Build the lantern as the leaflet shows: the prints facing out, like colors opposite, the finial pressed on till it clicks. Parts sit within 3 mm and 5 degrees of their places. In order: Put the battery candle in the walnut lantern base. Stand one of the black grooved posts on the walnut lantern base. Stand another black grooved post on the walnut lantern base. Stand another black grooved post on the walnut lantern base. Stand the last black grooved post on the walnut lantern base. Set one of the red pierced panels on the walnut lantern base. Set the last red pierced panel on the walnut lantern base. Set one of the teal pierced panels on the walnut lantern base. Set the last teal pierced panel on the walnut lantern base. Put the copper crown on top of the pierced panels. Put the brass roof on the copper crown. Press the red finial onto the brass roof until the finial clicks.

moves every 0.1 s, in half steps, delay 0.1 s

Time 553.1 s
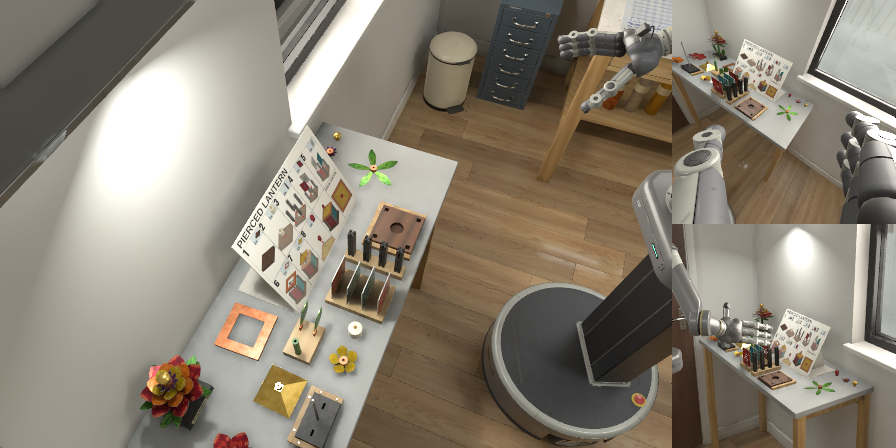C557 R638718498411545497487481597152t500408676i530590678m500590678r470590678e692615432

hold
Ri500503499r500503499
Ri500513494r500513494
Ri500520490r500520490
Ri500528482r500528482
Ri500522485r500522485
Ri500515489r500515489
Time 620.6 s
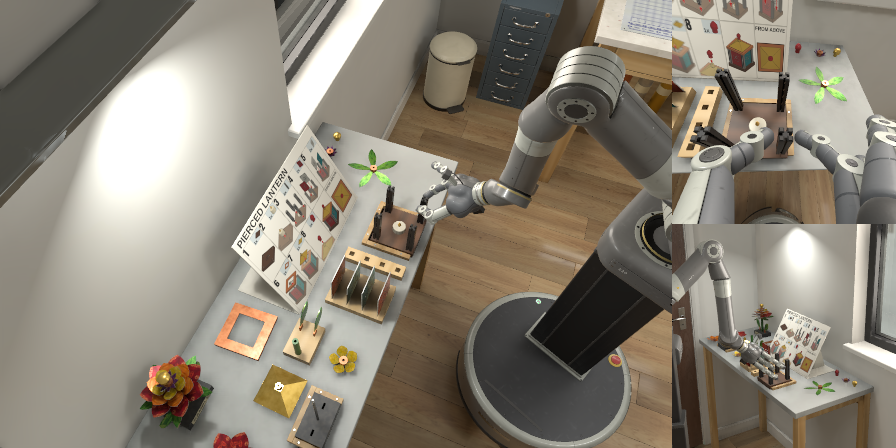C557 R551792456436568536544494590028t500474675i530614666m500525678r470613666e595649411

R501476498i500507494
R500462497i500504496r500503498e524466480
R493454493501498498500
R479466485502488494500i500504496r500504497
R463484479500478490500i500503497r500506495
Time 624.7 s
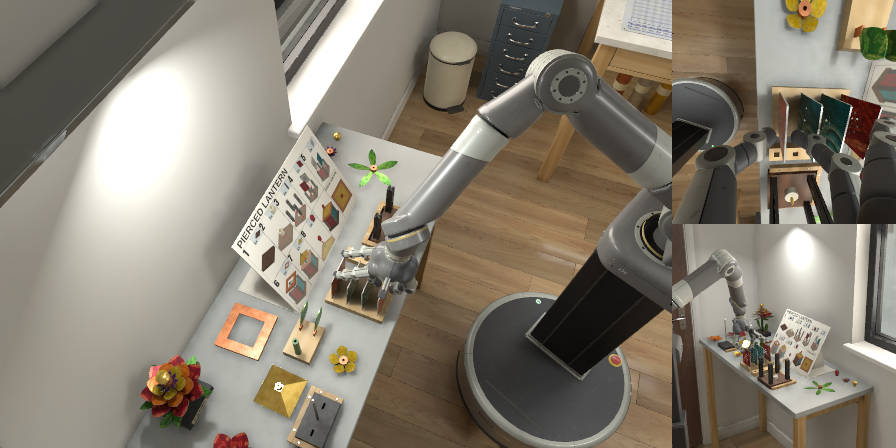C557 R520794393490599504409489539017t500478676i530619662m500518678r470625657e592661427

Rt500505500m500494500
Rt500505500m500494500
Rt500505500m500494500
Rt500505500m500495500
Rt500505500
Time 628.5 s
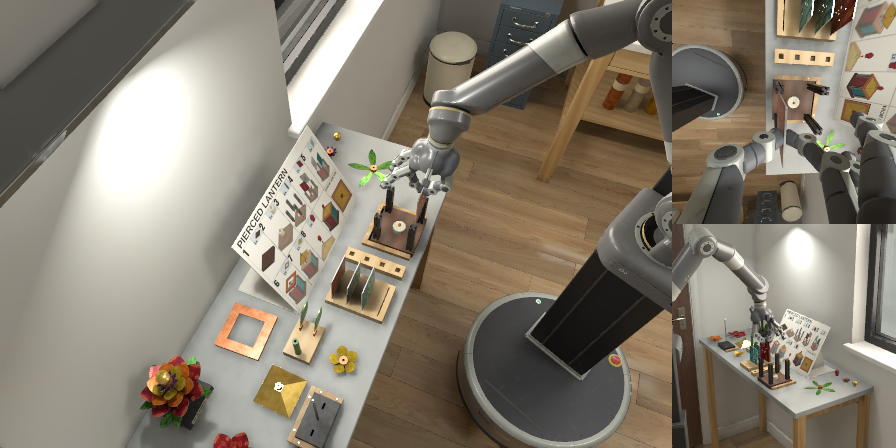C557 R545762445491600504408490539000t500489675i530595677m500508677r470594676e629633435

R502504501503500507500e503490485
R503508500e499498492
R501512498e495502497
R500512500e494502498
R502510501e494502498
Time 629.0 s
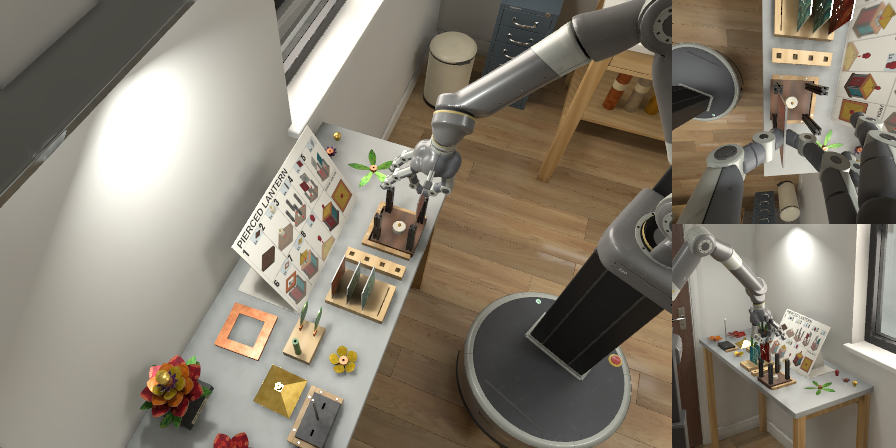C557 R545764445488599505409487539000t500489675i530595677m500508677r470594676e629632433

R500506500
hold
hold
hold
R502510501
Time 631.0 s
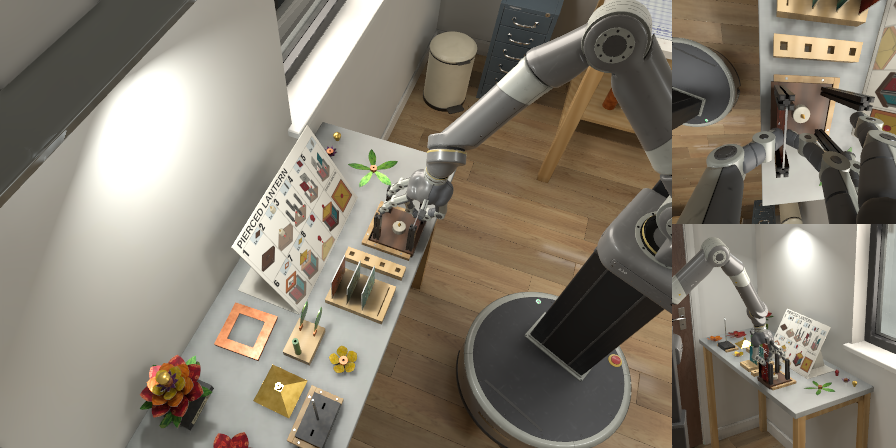C557 R545791446488599505409487539000t500489675i530595677m500508678r470594676e613644437

Rt500498500m500502500
Rt500497500m500503500
Rt500496500m500503500
Rt500493500i500515492m500507499r500514493
Ri500522487m500506500r500517491
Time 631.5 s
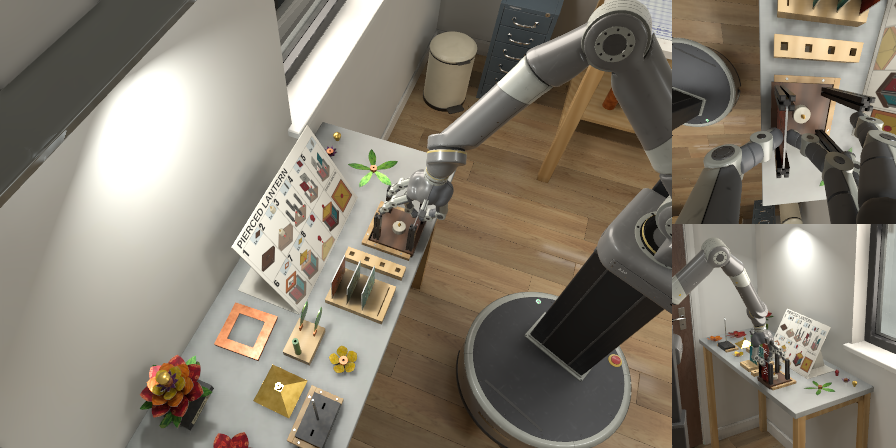C557 R545791445488599505409487539002t500486675i530595677m500512678r470594676e614645438

Rt500497501i500522486m500504500r500521488
R500498500t500495501i500514490m500505501r500515490
R500488500t500491500i500510492m500510500r500512492
R500476500t500491500i500507494r500509493
R500462497r500506495
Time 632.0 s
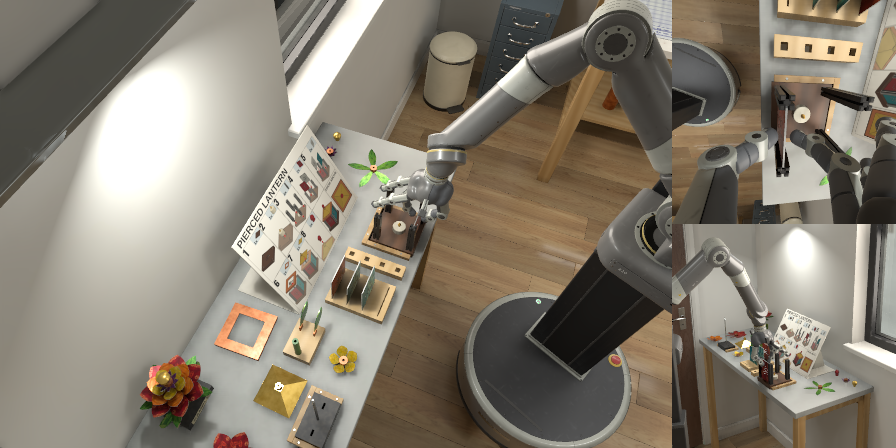C557 R545790446488599505409487539018t500478676i530620661m500520678r470618662e614644438

R499454494500504500500
R498468486500514500500r500504496
R496486475500524500500
R492496463500536500500r500503497
R490498454500546500500r500503497
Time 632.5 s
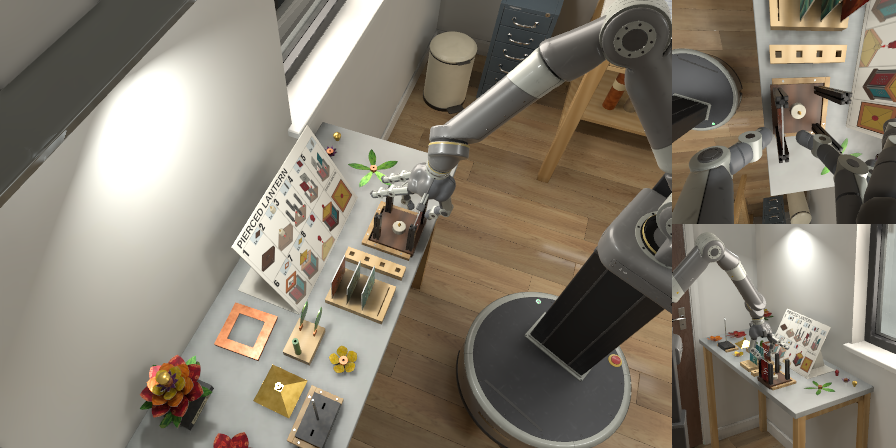C557 R544782442489599506413487548031t500472676i530624657m500526678r470621660e617639433

R490498449500550500500
R490498449498550499500r500503497
R490498449498550499500e477498457
R490500449500552500500r500503497e478500458
R490500449500552500500r500503497
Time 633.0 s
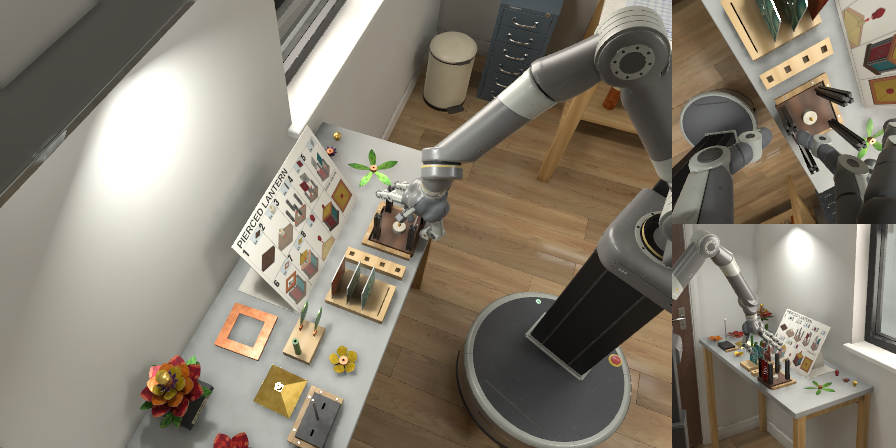C557 R542782429493599510444488582031t500472676i530624657m500527678r470619662e610637419

R488498450500550500500r500506495
R486498454500550500500
R484500457500550500500
R483500459500552500500
R479500463500552500500
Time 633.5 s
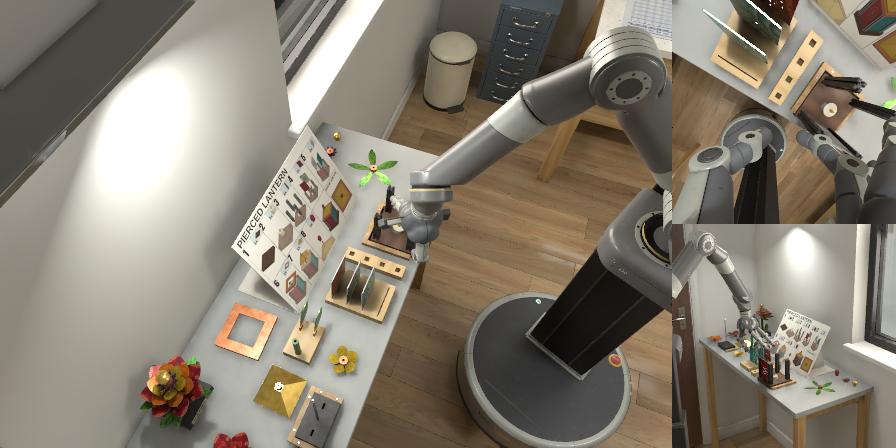C557 R538781416498599512491488599031t500472676i530624657m500527678r470623658e604638407

R477500467500550500500e479516478
R473500472500550500500
R470502477500550500500
R469502478500550500500
R467500481499550502500
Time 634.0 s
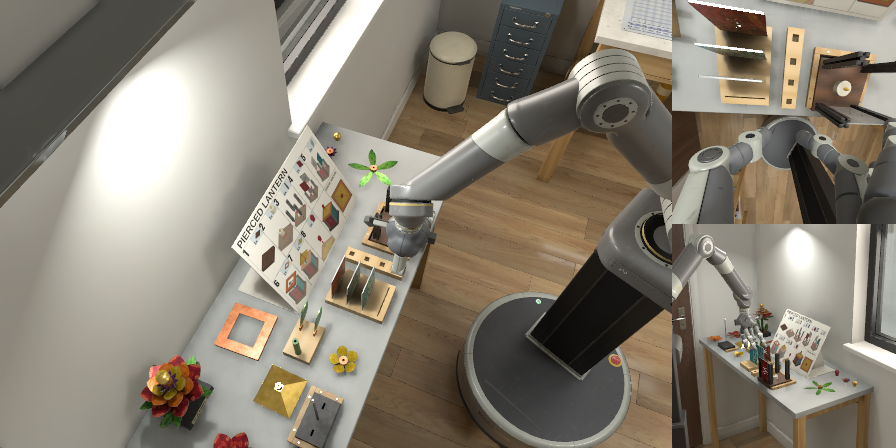C557 R531781407505599511540488591031t500472676i530624657m500527678r470624657e598643400

R464500485499550502500
R462502491500550500500
R459502493500550500500
R455504495499550502500e474534499
R453502501499550502500
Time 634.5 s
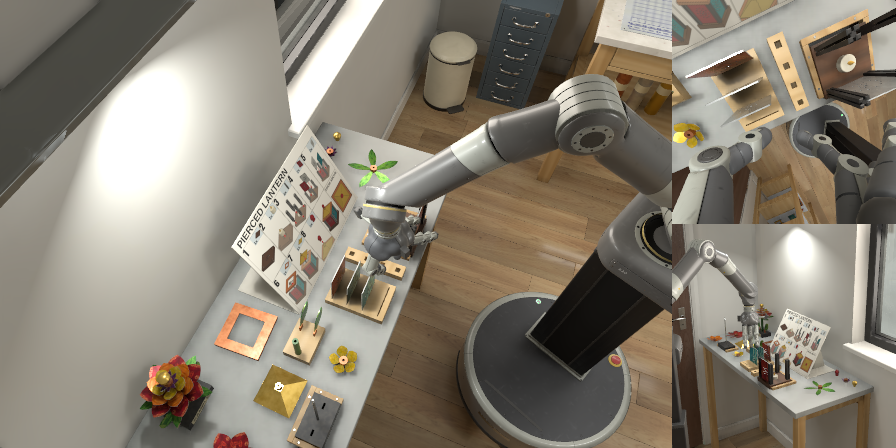C557 R521782403509599508578488561031t500472676i530624657m500527678r470624657e591650395

R452502506499550502500
R451502504499550502500
R449504506500552500500
R449504506500550500500
R449504506500550503500
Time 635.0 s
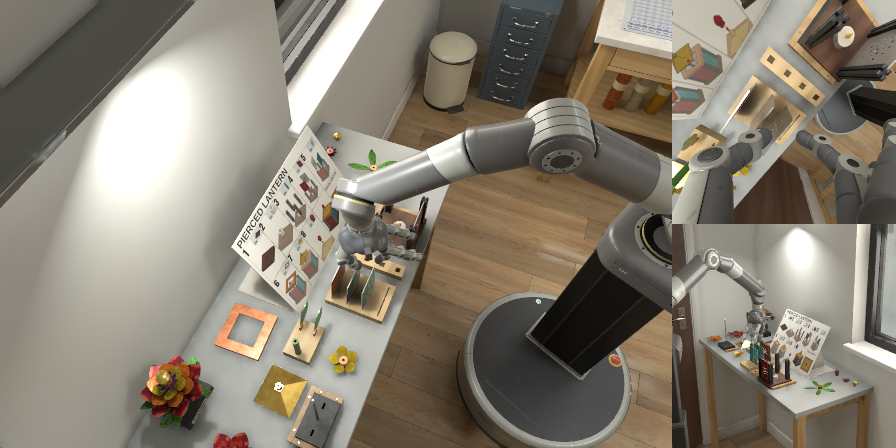C557 R507782404511599502598488516031t500472676i530624657m500527678r470624657e583662394

R451502507500550503500
R454502507499546502500
R458504505499542502500e480546511
R467510506502532501500
R477514506502520501500
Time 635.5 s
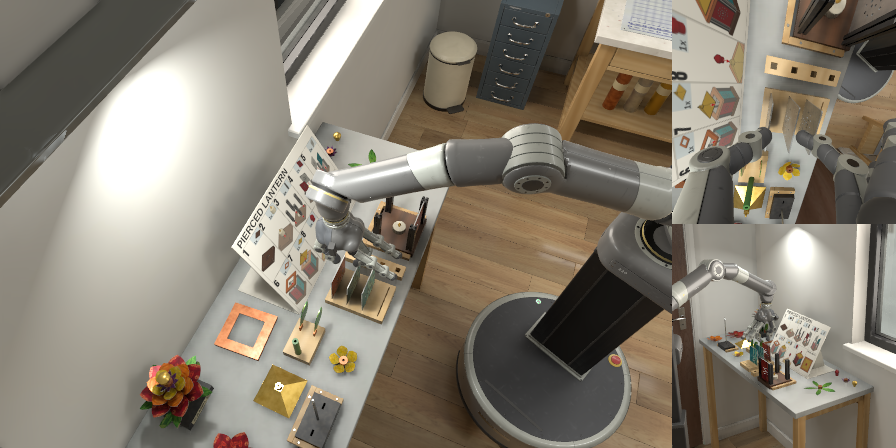C557 R494783406511599497595489471031t500472676i530624657m500527678r470624657e577676394

R487520501499510502500
R493522503
R498514503
R500504500
hold
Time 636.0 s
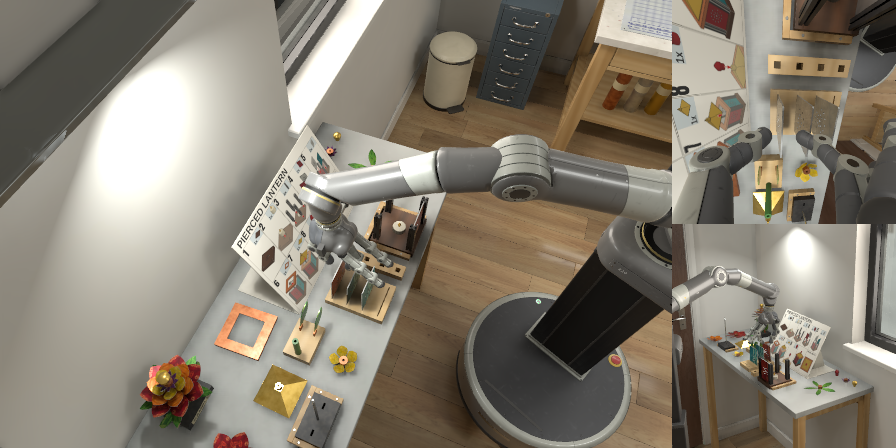C557 R490788407510599496592489461031t500472676i530624657m500527678r470624657e574683395

hold
hold
hold
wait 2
R496504495t500505500m500496500
R492508490
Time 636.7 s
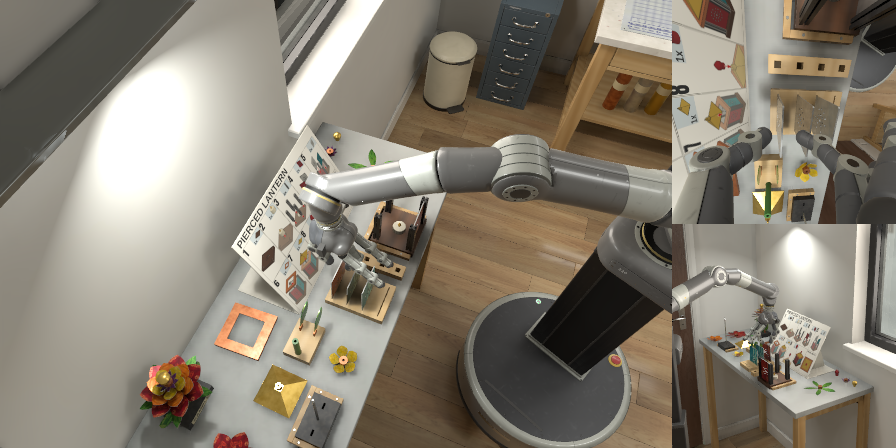C557 R490788406509599496592490461031t500472676i530624657m500526678r470624657e574682395

R493520493m500496500
R495530497t500505500m500496500
R498528499t500505500m500496500
R500518500m500496500
Rt500505500m500496500
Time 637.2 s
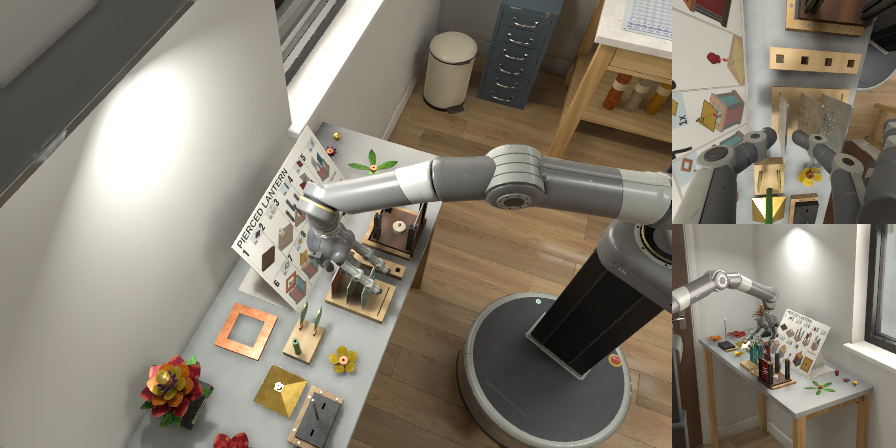C557 R489794405510599496592489461018t500479676i530624657m500520678r470624657e573688395

Rt500505500m500496500
R499500502m500496500
Rt500504500m500496500
R500500500t500504500m500496500
Rt500504500m500496500
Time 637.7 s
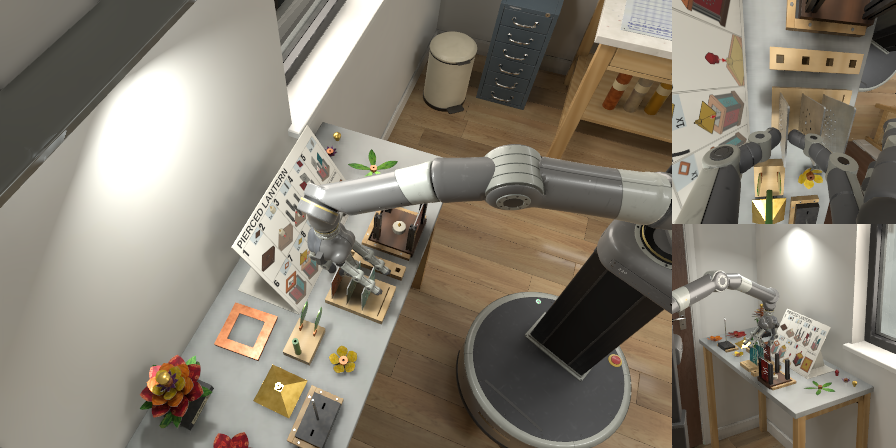C557 R489795405510599496592489461007t500485676i530624657m500515678r470624657e573688395

Rt500504500m500496500
Rt500504500m500496500
Rt500504500m500495500
Rt500505498m500492497
Rt500516492i500494505m500475487r500497503
Rt500526485i500493506m500461474r500493506
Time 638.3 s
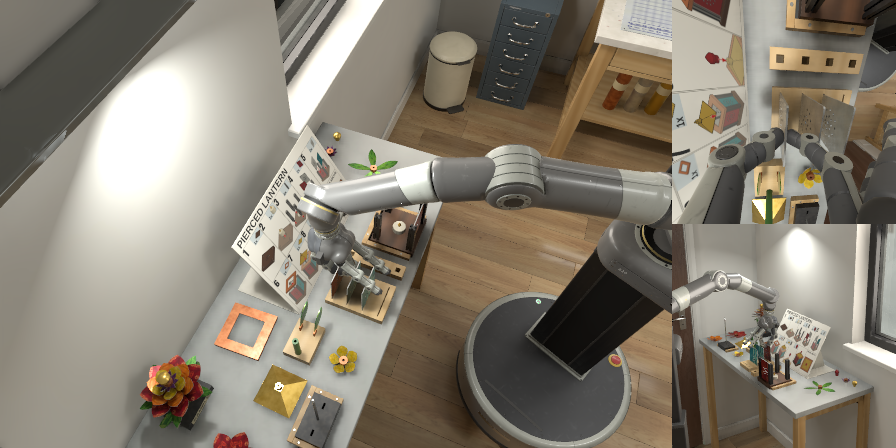C557 R489795405510599496592490461000t500489676i530624657m500510678r470624657e573688395

Rt500528482i500492506m500457470r500491508
Rt500529483i500492506r500492507
R500498500t500528484i500492506r500492506
R500488500i500492505m500457471r500493505
R500474500i500492505r500495504
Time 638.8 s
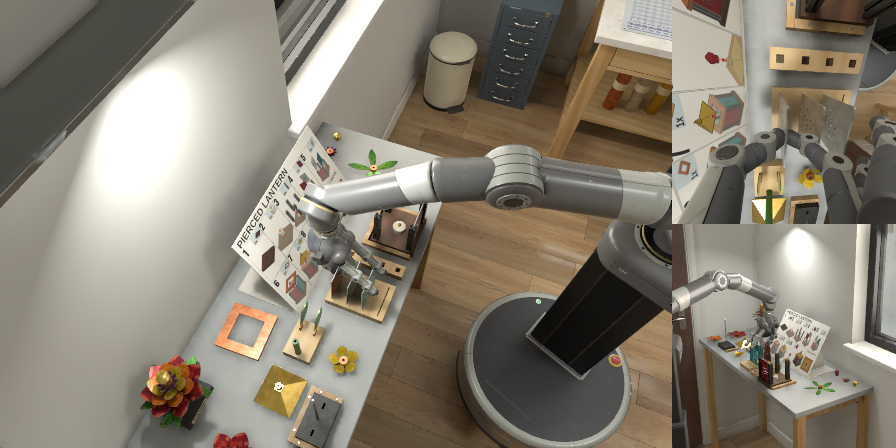C557 R489795405510599496592489461000t500491675i530612667m500509677r470613667e573688395

R502452501i500492505r500494504
R502430501i500492505r500496502
R502410504i500492505r500499501
R505402506501496498500i500492504
R504412512501486498500
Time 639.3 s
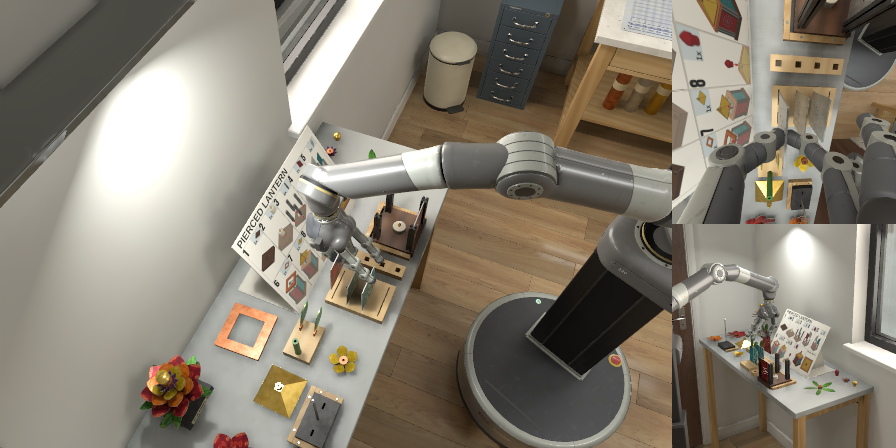C557 R489777406509599496592490462000t500491675i530600674m500509677r470603673e575679394

R505432518500478500500e510472514
R504456525498466499500i500497501e508484520
R505476531500456497500e503496519
R504488532501452498500
R505494535500450500500
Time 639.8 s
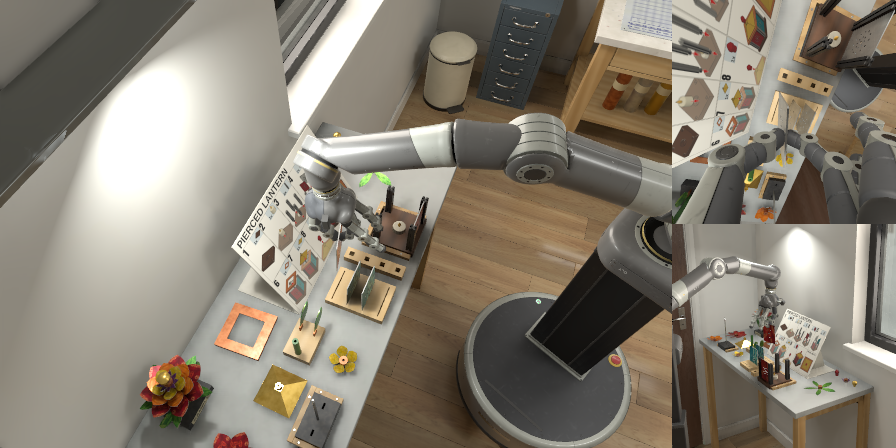C557 R491763412511599499599489492000t500491675i530595676m500509677r470606672e578672397

R506494536500450500500
R506494536500450500500
R508496535500450500500
R508496535500450500500
R508494535500448500500
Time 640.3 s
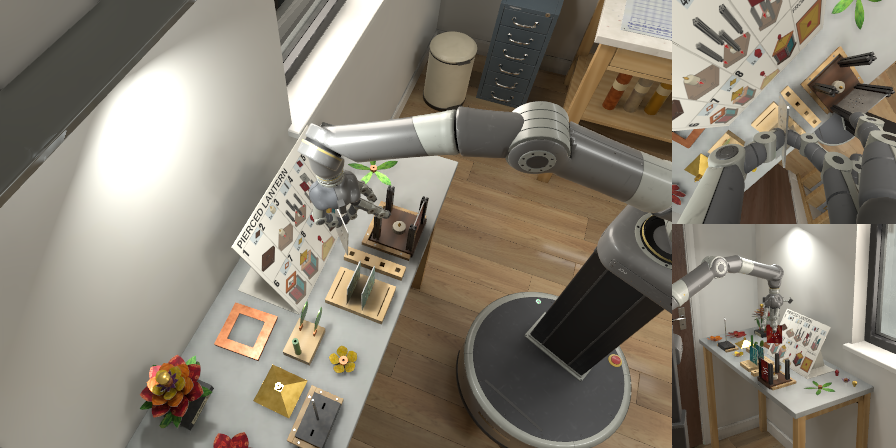C557 R492762422510599504591489539000t500491675i530594676m500509677r470606672e580669402

R509494533500448500500
R510496531500450500500
R513496531501450498500
R514494529500450500500
R517496529500450500500e520474527
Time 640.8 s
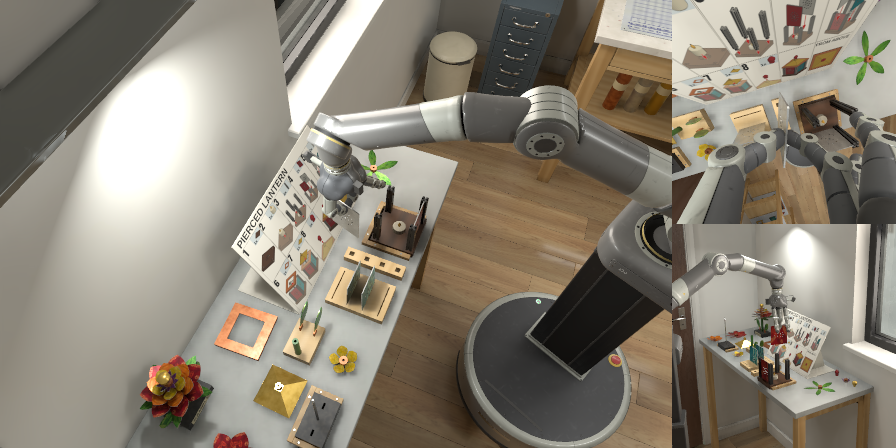C557 R495760431507599508561489578000t500491675i530594676m500509677r470606672e583665406

R518496530500450500500
R519496528500450500500
R520496527500450500500
R523496523500450500500
R524496524500450500500
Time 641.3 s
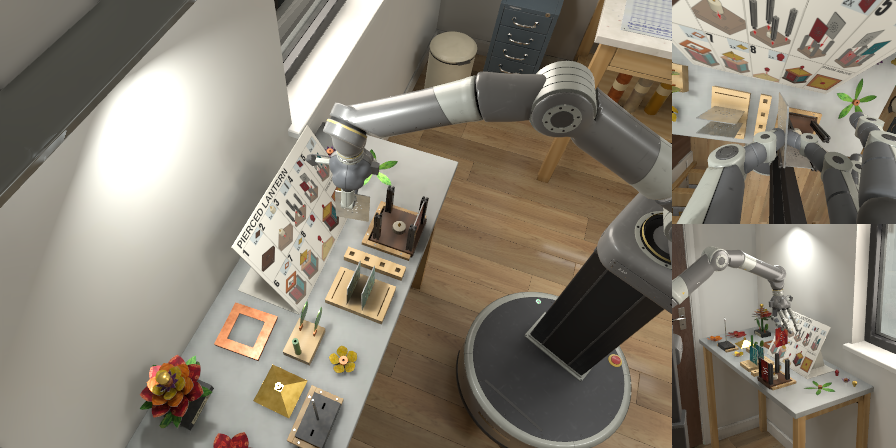C557 R500760439502599511517489598000t500491675i530594676m500509677r470606672e589657412

R526498523500450500500
R527498524500450500500
R528496522500448500500
R531498522500450500500
R531498519500450500500e531478532
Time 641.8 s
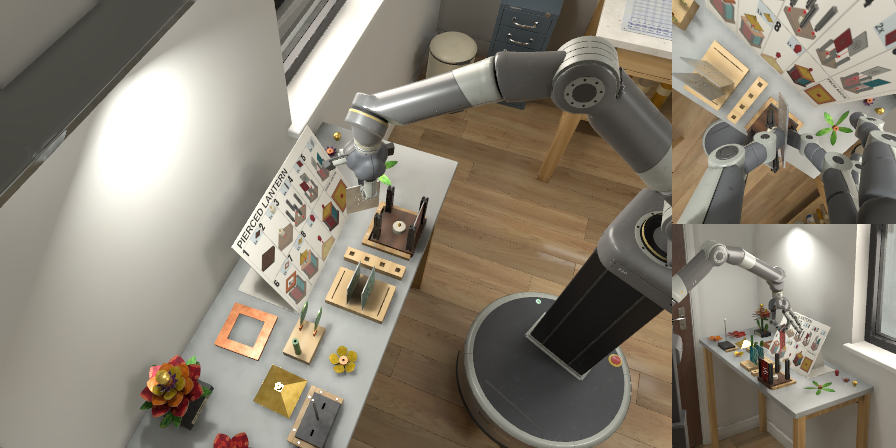C557 R507759446496599511468489594000t500491675i530594676m500509677r470606672e597650418

R531498519498450499500
R531498522498450499500
R531498522500450500500
R531498519500450500500
R532498517500452500500
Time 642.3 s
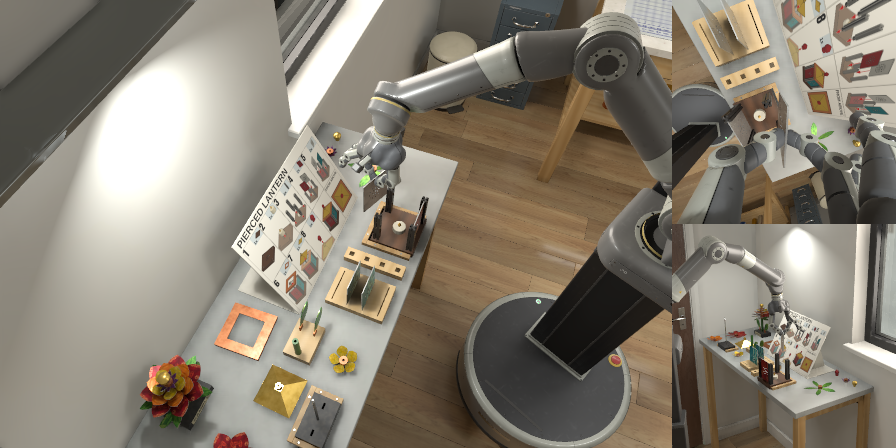C557 R516759451492599508427489568000t500491675i530594676m500509677r470606672e606644426

R529498518500454500500
R523502516500464500500
R516508511498474499500
R508516506500486497500
R502520501
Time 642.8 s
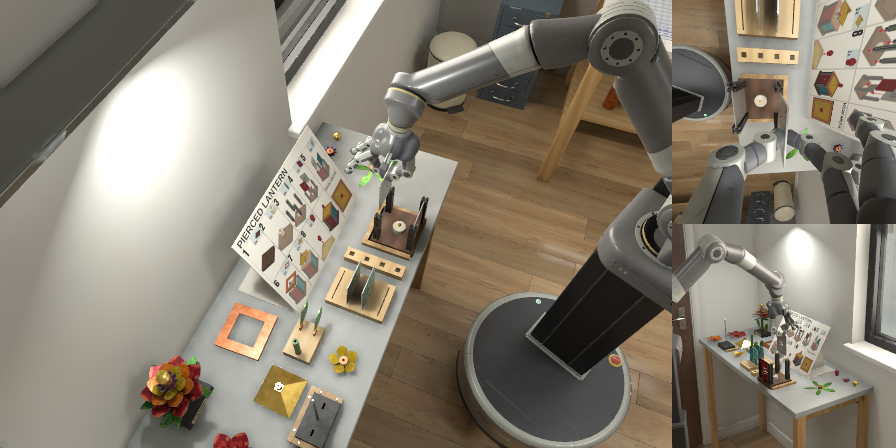C557 R522760455490599504408489539000t500491675i530594676m500509677r470606672e612641432

R498514499
hold
hold
hold
hold
R501500498500500503500
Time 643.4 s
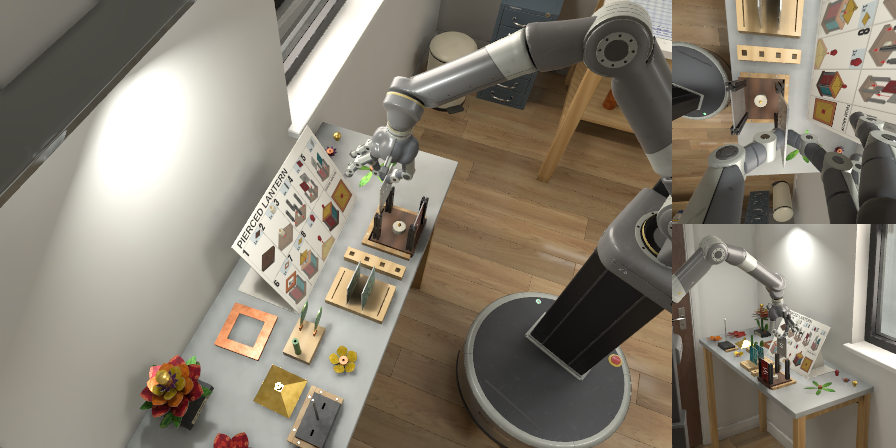C557 R522762455491599505408490538000t500491675i530594676m500509677r470606672e611643433

R503502500502500504500
R504504501502500504500e510496507
R503508500e507500507
R502510501
R500512500
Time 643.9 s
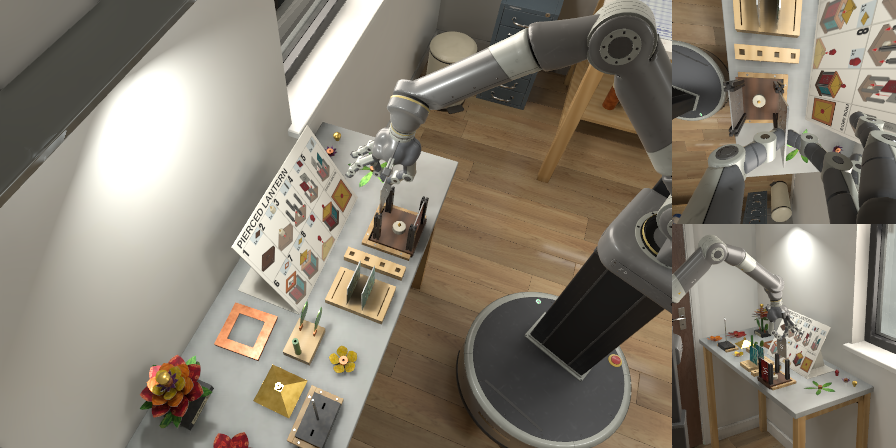C557 R523763455488599506409487538000t500491675i530594676m500509677r470606672e613642433

R500510500
R500506500
hold
hold
R500510500
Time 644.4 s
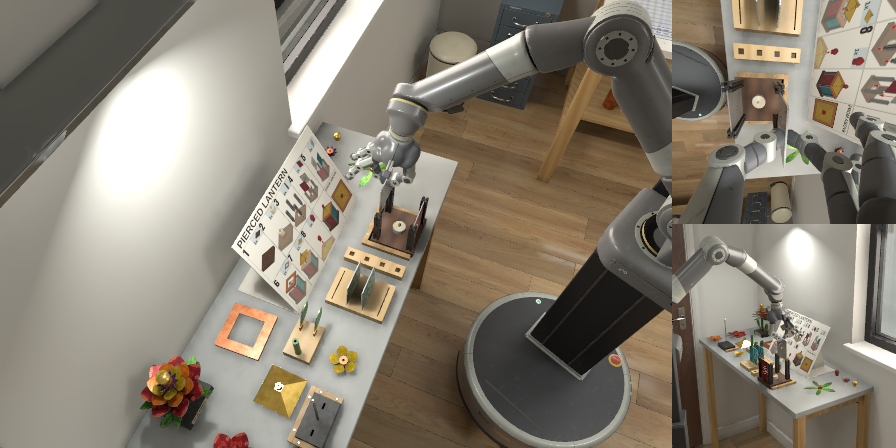C557 R522765455488599506409487538000t500491675i530594676m500509677r470606672e612643434

R500524500
R500546500
R500564500
R501576498
R501574498500500503500
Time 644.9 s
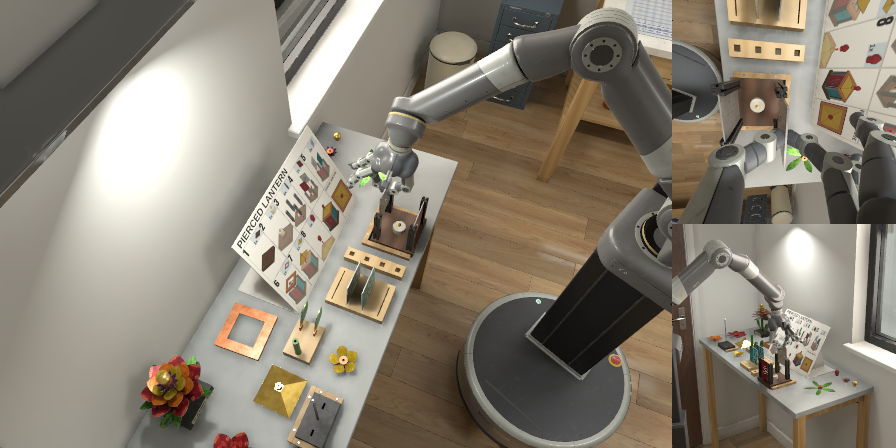C557 R522777455488599505409487538000t500491675i530594676m500509677r470606672e608647435

R501562498
R502546501
R500532500
R500522500
R500510500
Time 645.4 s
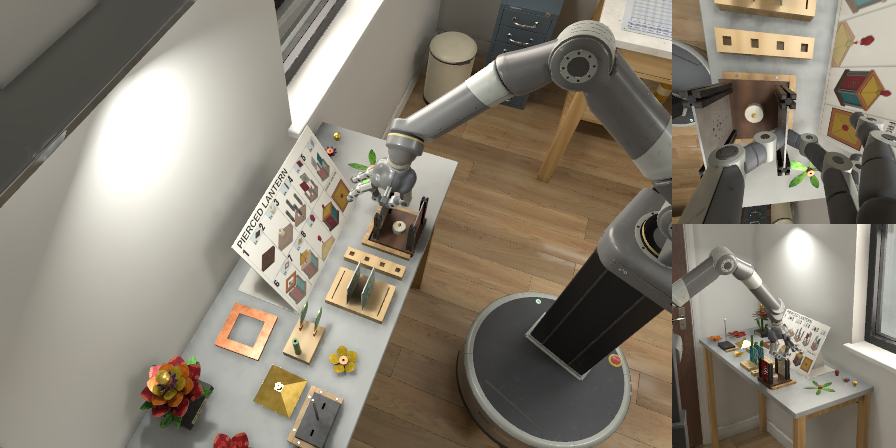C557 R522791455487599506409486538000t500491675i530594676m500509677r470606672e602655437

R503504500
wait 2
Rt500521489m500465479r500501499
R500502500t500507497m500487495r500501500
Rt500499500m500501500
R503502500t500498500m500502500
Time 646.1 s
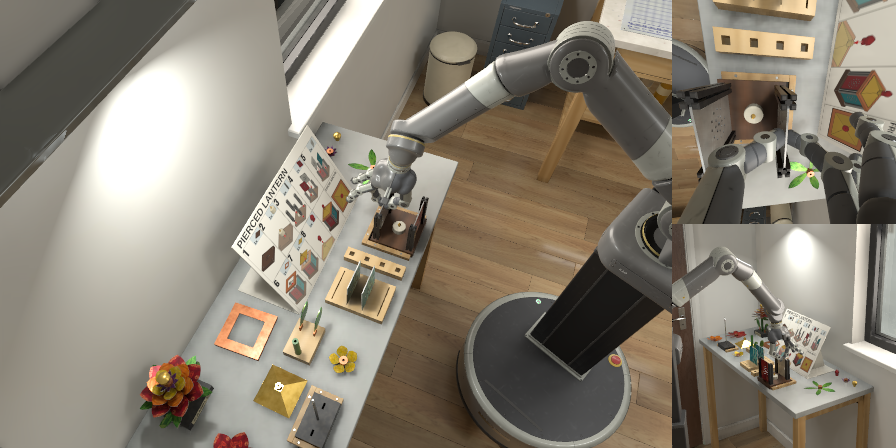C557 R522791455487599506409486538000t500491675i530594676m500510677r470605672e602655437

R503502500t500497500m500503500
Rt500496500m500503500
Rt500493500i500514493m500505500r500509494
Rt500493501i500520489m500504500r500513490
Rt500495501i500522486r500512491
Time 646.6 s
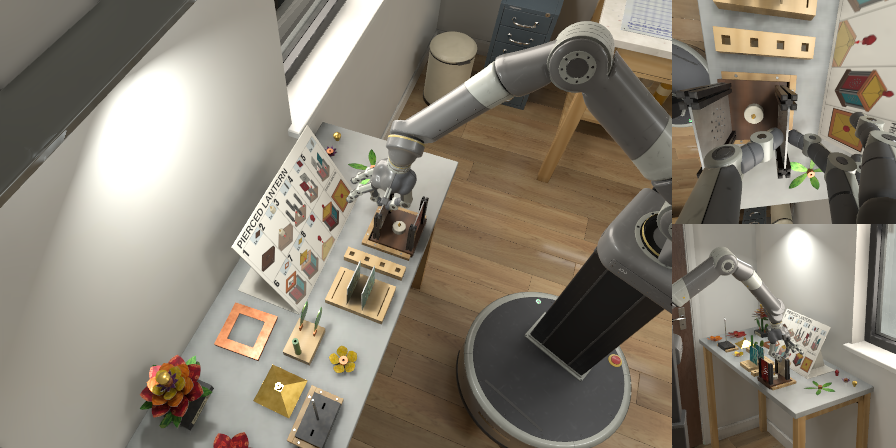C557 R522792455487599506409486538005t500486675i530596675m500515678r470608670e602656437

R500498500t500494501i500516489m500504500r500509492
R500490500t500489500i500512491m500509500r500509492
R500478497t500490500i500508494r500509492e510490502
R499464492r500507494
R498456482r500506495
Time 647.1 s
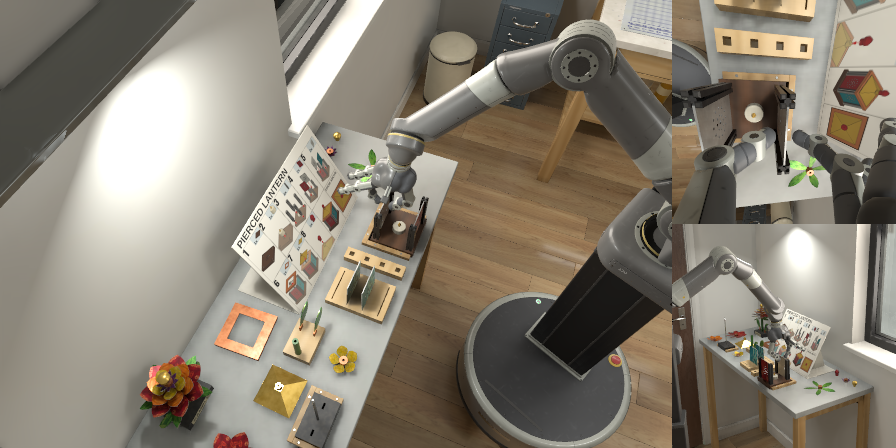C557 R522789455487599506409486538025t500475676i530623659m500523678r470619662e603654437

R496466463
R495482445500500497500m500501500
R494492425
R494496411i500500499
R494500401498500499500
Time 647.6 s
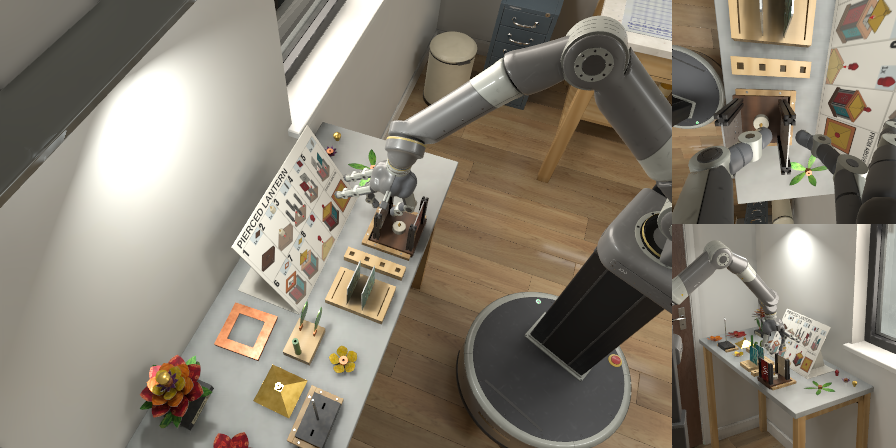C557 R521782443488599506409487538031t500472676i530624657m500526678r470624657e604649430

R491500398i500501499
R482504400500500497500i500505496e477504457
R477506401i500505496
R473508406498500499500i500503497
R473508413498500499500
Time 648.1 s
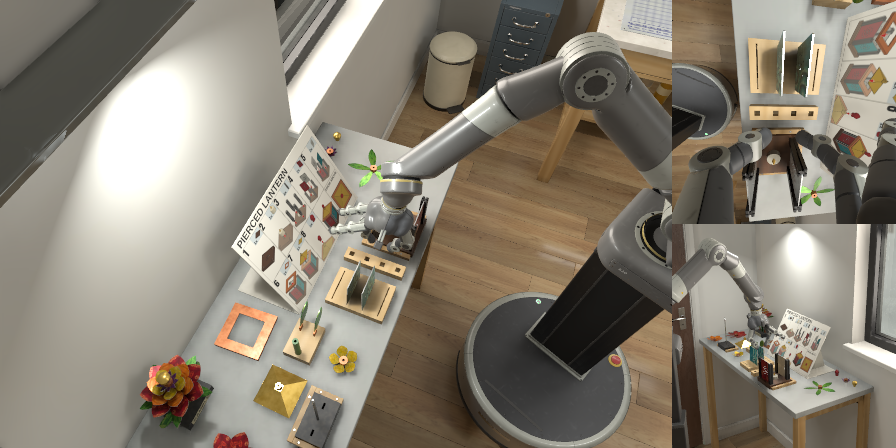C557 R517783415490599505408489539031t500471676i530625657m500526678r470624657e598648417

R478512431
R481518450i500503497
R486520471
R492518487
R498512499
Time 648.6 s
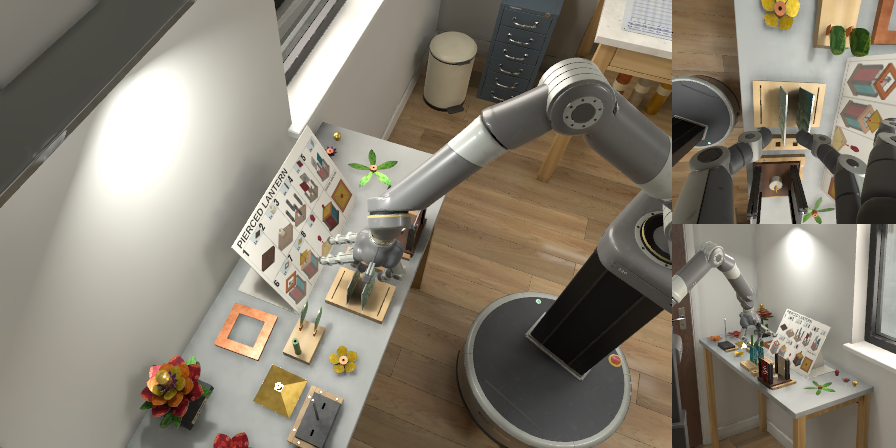C557 R511787398490599505408489539031t500471676i530622659m500526678r470624657e591653408

hold
Ri500503497
hold
hold
R498504496t500505500i500502498m500495500
R495510494
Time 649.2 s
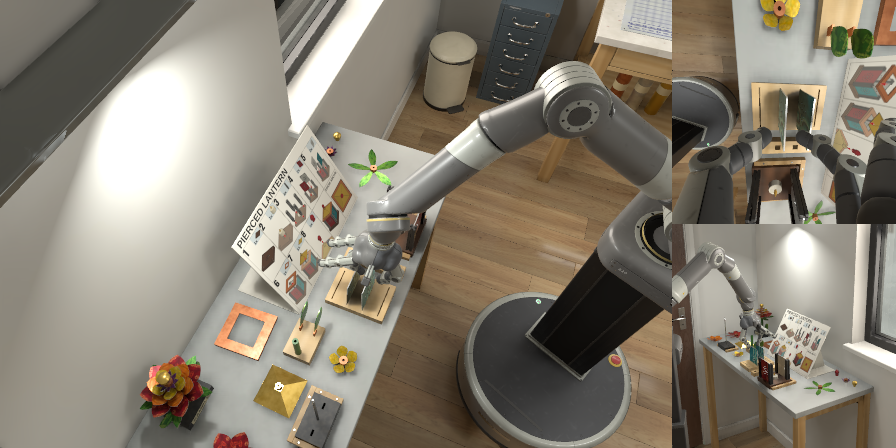C557 R511788398490599504408489539031t500471676i530622659m500526678r470624657e590654408

R495522494
R498530496t500505500m500495500
R500526500t500505500m500495500
R500516500
R500508500t500504500m500495500
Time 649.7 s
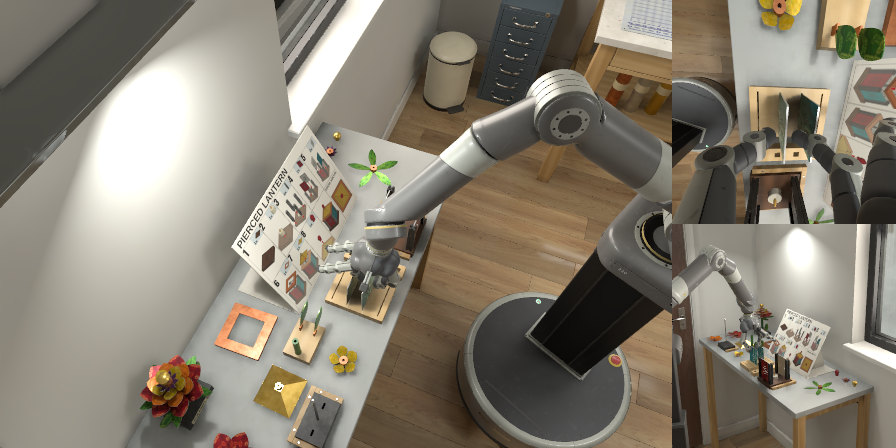C557 R510794397490599504408489539018t500478676i530621660m500519678r470624657e587657407

Rt500504500m500495500
Rt500504500
Rt500504500m500495500
Rt500504500m500495500
Rt500504500m500495500
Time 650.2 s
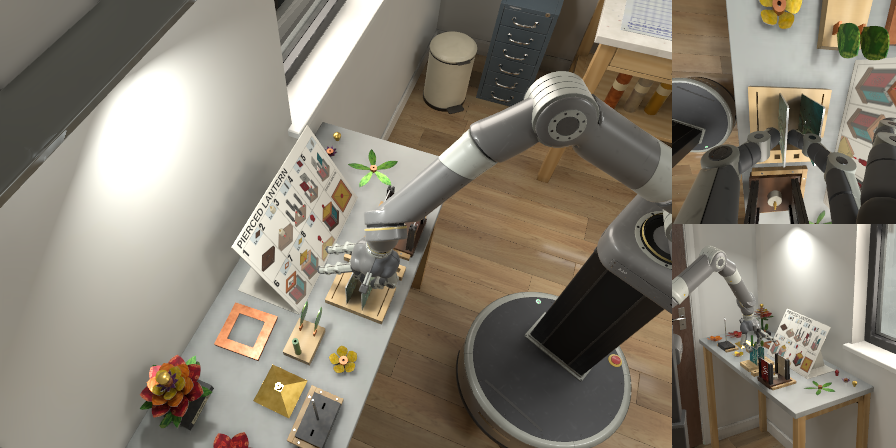C557 R510795397490599504408489539006t500483676i530621660m500513678r470624657e587658407

Rt500504500m500495500
Rt500504500
Rt500505498m500491496
Rt500516492i500499500m500474486r500497503
Rt500526485i500496503m500460473r500493506
Rt500528483i500493505m500457470r500491508
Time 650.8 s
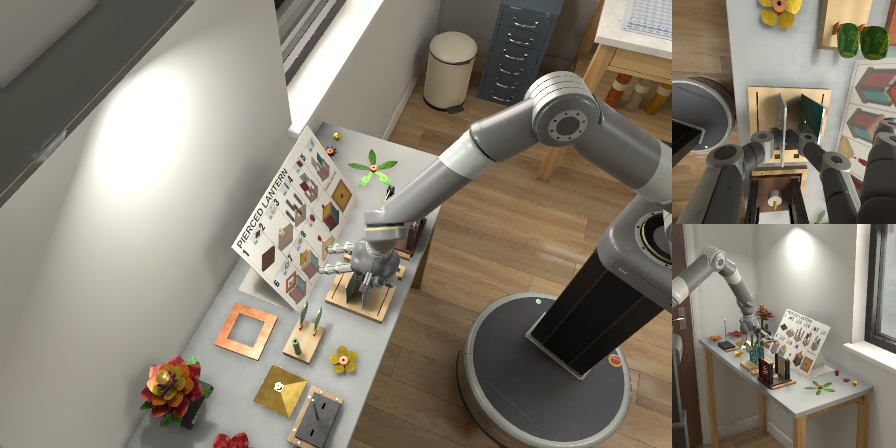C557 R510795397490599504408489539000t500488676i530621661m500508678r470624658e587658407

Rt500529484i500494504m500457470r500492507
Rt500528484i500496503r500492506
R500498500r500493505
R500488500i500501499r500494504
R502474501r500494504
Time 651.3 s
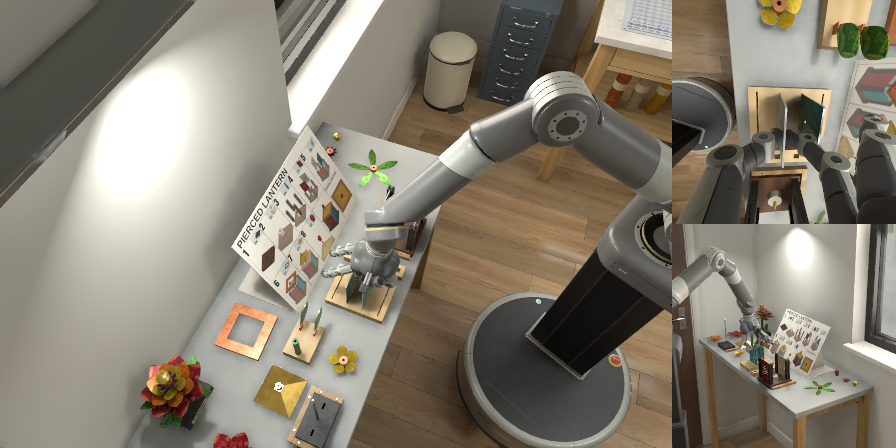C557 R510795397490599504408489539000t500489675i530608671m500507677r470612668e587658407

R503454500500502500500e519476508
R504438501500504500500r500496503
R511442508500512500500
R521458515498524499500
R533468523500536497500r500502499
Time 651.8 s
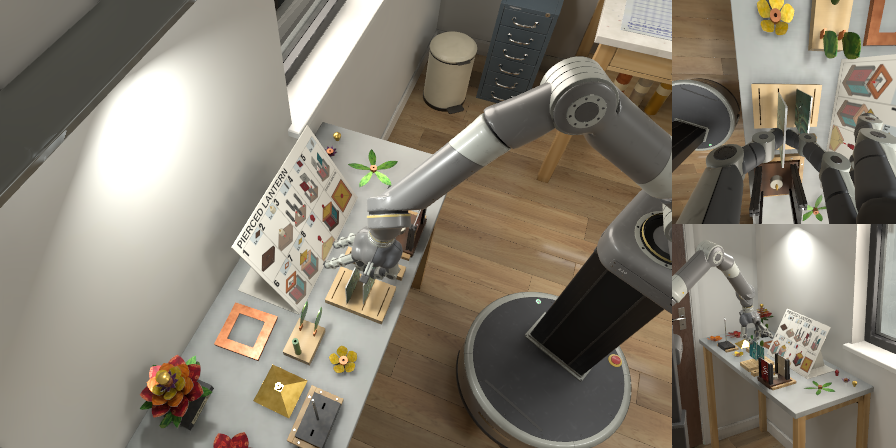C557 R511782398490599505410489543000t500489675i530603673m500507677r470606672e593650408

R541472531501544498500
R548474533500550500500
R546474535500552500500
R541472539498552499500
R536472540500552497500
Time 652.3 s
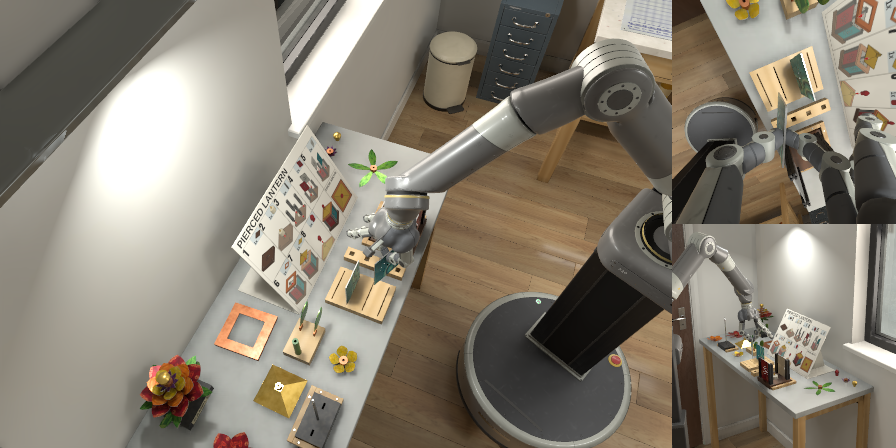C557 R522774406493599508436489576000t500489675i530603673m500507677r470606672e601640405

R530472545501552498500e522480500
R520472548501552498500
R514472554500552500500
R505472555500552500500
R499470560501552498500
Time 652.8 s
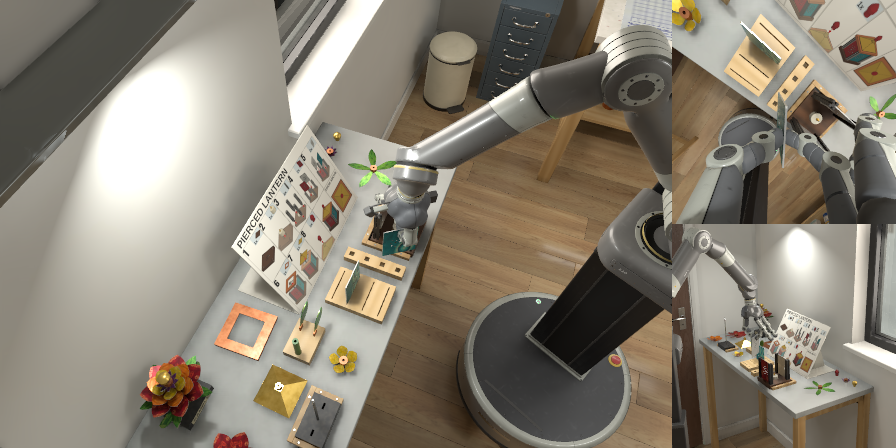C557 R530767419498599510482490598000t500489675i530603673m500507677r470606672e607635405

R495470563500550497500
R493474559500548500500
R492478553500544500500
R494488540500532500500
R497500529500522500500
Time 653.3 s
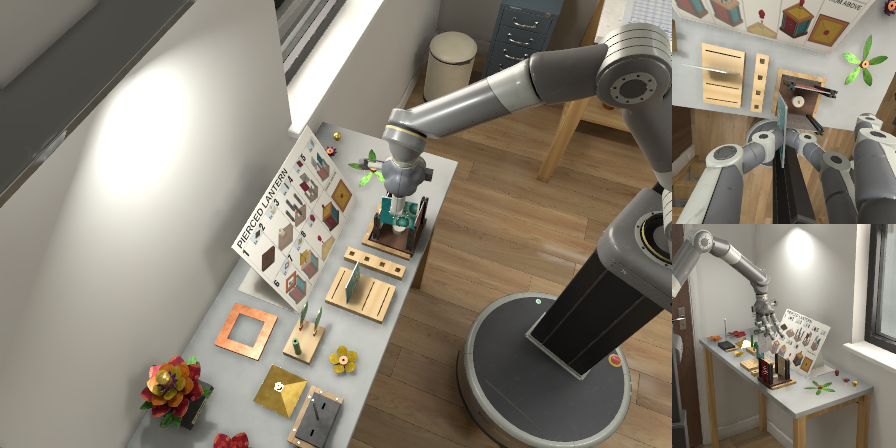C557 R529759435503600509529490595000t500489675i530603673m500507677r470606672e607636407

R500514514500512500500e492510511
R499520504e493508510
R500514500
hold
hold
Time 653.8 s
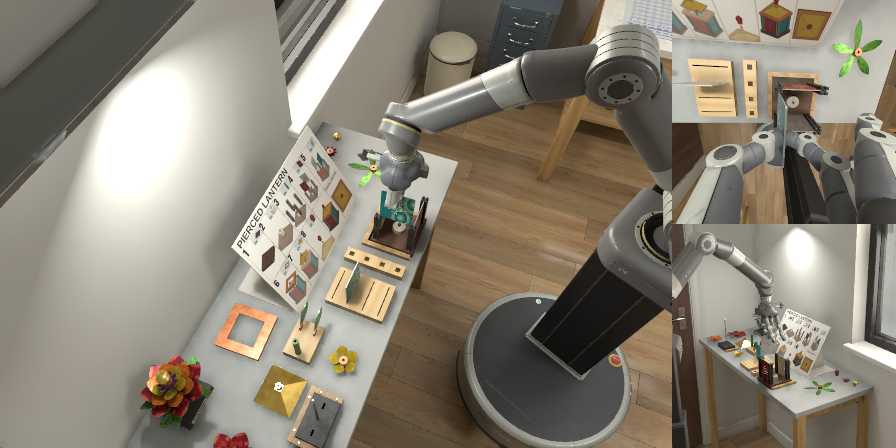C557 R528762439504600509539490592000t500489675i530603673m500507677r470606672e605638409

hold
hold
R500502497503500500500
R500504497506500499500
R500506497507500497500
R501508498
